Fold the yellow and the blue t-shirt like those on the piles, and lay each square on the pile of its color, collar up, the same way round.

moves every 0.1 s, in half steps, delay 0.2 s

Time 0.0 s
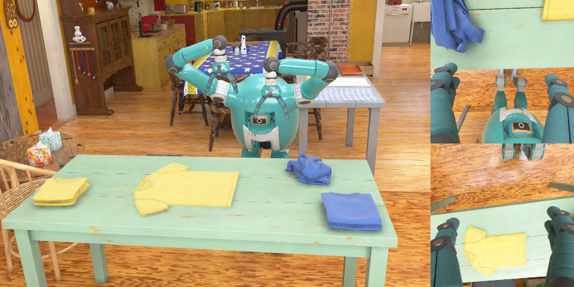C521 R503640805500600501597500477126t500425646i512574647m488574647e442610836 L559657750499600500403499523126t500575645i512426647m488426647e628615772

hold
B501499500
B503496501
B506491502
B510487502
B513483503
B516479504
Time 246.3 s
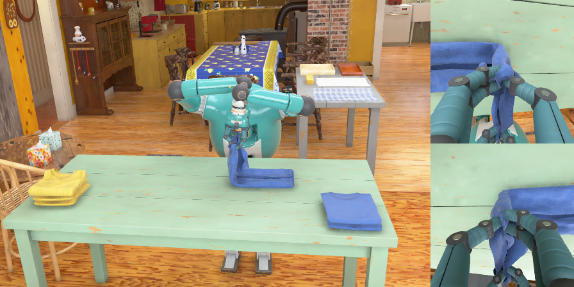C521 R520673732486599503598514485001t500491643i512509645m488508644e455622742 L515673699486599502402486515000t500507643i512492645m488494644e592639716

R546510492 L546512492500500503500
R549518493500500503500 L549518493501500502500
R550524494 L547522494501500502500
R548528495 L547528494501500502500
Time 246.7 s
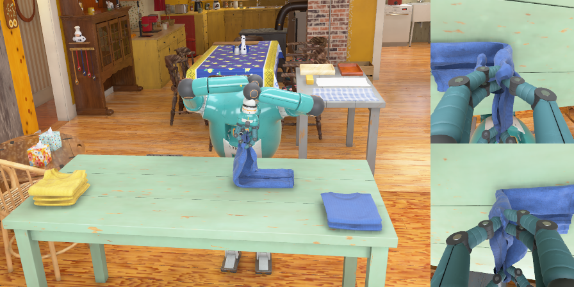C521 R531673731484599503597516485001t500491643i512509645m488508644e467621741 L526673698484599502402484515000t500507643i512492645m488494644e602640718

R546530492501500502500 L549532493501500502500
R546532492e550512499 L547534494501500502500
R544534493500500503500 L544534493501500502500
R543532494 L543532494501500502500
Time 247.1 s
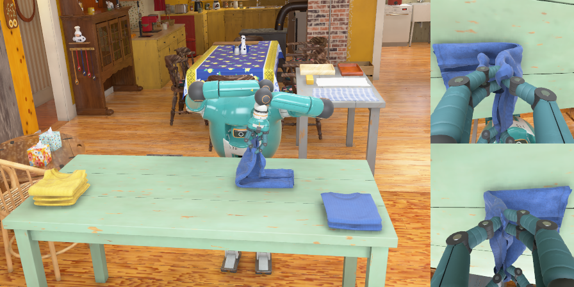C521 R541679729482598503597518485001t500491643i512509645m488508644e478624740 L536679696483598503403483515000t500507643i512492645m488494644e613644720

R543534494 L543532494
R543532494 L543532494
R540534494 L540532494500500503500
R537534493498500501500 L537534493
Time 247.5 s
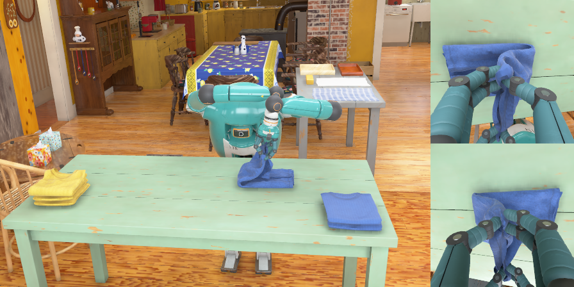C521 R551686728481598503597519485001t500491643i512509645m488508644e489628740 L546686695482598503403481515000t500507643i512492645m488494644e622648723

R535534495 L535534495
R534532496 L532532497
R529530496500500500500 L529530496e526500516
R524528495 L525526497e522500514
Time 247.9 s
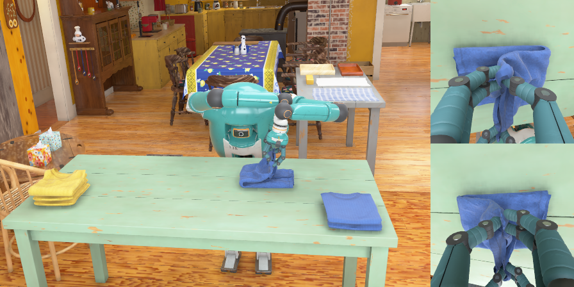C521 R560694727480598503597520485001t500491643i512509645m488508644e498634741 L554694694481598503403480515000t500507643i512492645m488494644e630651727

R520524498e527510508 L520522498
R518520497 L518520497501500502500
R513516498 L515516497
R510514497 L510514497
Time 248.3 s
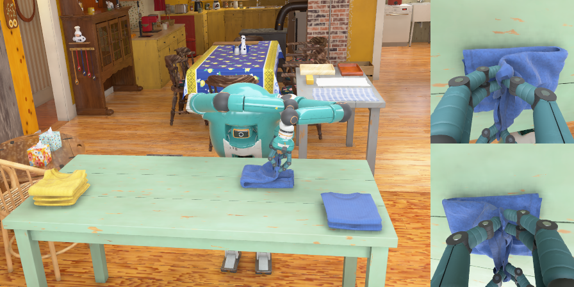C521 R565700726480598503597520485001t500491643i512509645m488508644e505638743 L560700693481598503403480515000t500507643i512492645m488494644e634652730

R508510497 L506510498
L504506499
hold
hold
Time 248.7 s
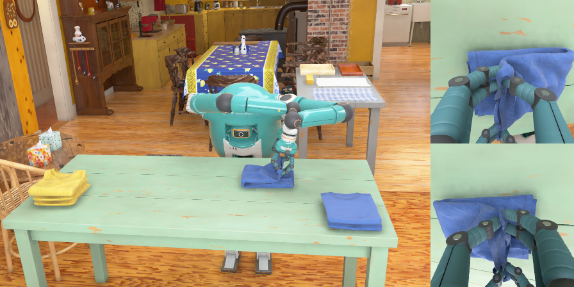C521 R568703726480598503597520485001t500491643i512509645m488508644e508640743 L562703693480598503403479515000t500507643i512492645m488494644e636653732

hold
R510508500501500502500 L509510499
R517518500 L518518497
R520524498 L525522497
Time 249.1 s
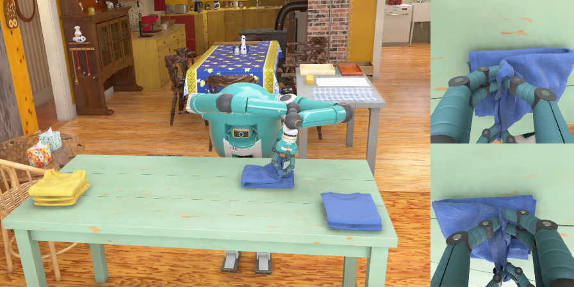C521 R568703726480598503597520485001t500491643i512509645m488508644e508640743 L563703693480598503403479515000t500507643i512492645m488494644e637653732

R522526497 L525524497
R520526498 L522524497
R519522499498498501500 L519520496
R512512499 L513512498
